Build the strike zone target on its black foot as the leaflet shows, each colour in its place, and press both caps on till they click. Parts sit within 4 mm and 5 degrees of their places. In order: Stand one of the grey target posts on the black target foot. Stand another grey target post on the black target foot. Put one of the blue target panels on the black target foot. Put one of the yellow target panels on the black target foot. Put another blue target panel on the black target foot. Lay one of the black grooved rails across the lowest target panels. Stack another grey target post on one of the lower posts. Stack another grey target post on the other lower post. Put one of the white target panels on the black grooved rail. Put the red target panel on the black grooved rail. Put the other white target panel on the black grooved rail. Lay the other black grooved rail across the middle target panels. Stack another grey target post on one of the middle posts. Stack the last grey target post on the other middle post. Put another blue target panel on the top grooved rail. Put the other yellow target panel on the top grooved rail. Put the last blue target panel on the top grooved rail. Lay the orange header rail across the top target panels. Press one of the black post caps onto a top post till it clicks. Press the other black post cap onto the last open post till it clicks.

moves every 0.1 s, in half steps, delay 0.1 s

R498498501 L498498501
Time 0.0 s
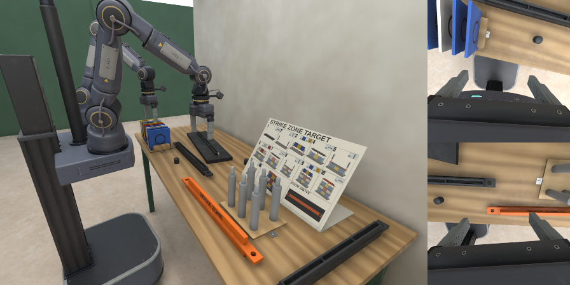C520 R491565453500600500560500420110e431463427 L420566523500600500560500420110e362459545

R498494501 L498494501
R498480501e500482500 L498482501e500482500
R496464501e500464500 L496466499e500464500
R496448501e498454501 L496450499e498454501
R496446499e496456499 L496448501e494456502
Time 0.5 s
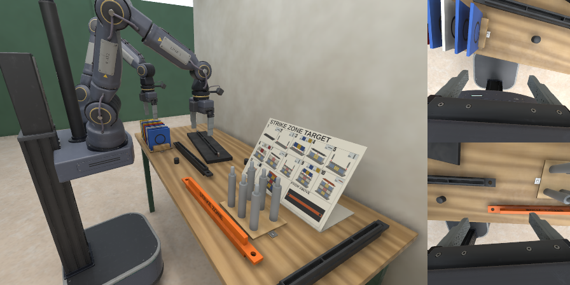C520 R491560453500600500560500420110e431459427 L420561522500600500560500420110e362456545

R498448501e498458499 L498450501e496458501
R498454501e500458500 L498454501e500458500
R498460501e502458501 L498458501e502458499
R498460501e502458501 L498458501e502458499
R498464499e504460501 L498466499e506460500
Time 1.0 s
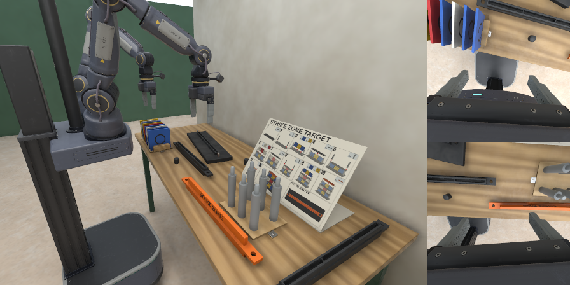C520 R491547453500600500560500420110e430448427 L420549523500600500560500420110e361444545

R498476499e507468502 L498478499e510468499
hold
hold
hold
hold
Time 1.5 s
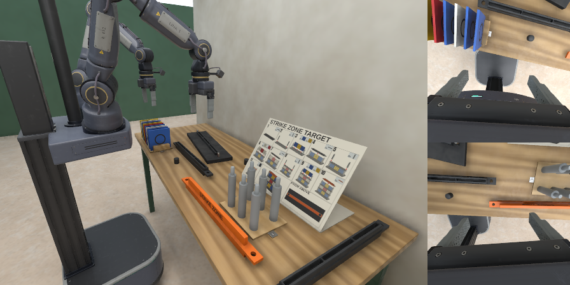C520 R491544453500600500560500420110e432441427 L420545522500600500560500420110e362438545

hold
B502503498
B509513491
B518526482
L497500509 B525537474
